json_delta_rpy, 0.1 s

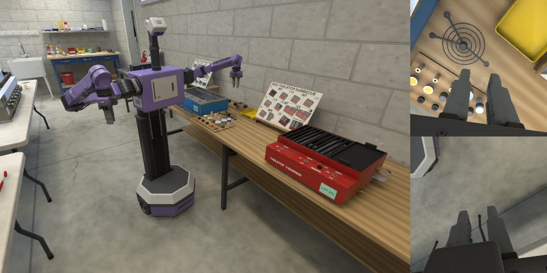R 335 -459 315, 0 0 -100, 82 -58 0, 24. L 238 621 266, 1 0 -100, 96 28 1, 24. Base. Camera 1324 -786 710, -64 62 -46, 70 72 -1

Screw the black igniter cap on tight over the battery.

{"left": {"position": {"x": -20.6, "y": 10.0, "z": -2.9}, "rotation": {"roll": -0.2, "pitch": 0.0, "yaw": 4.2}}}
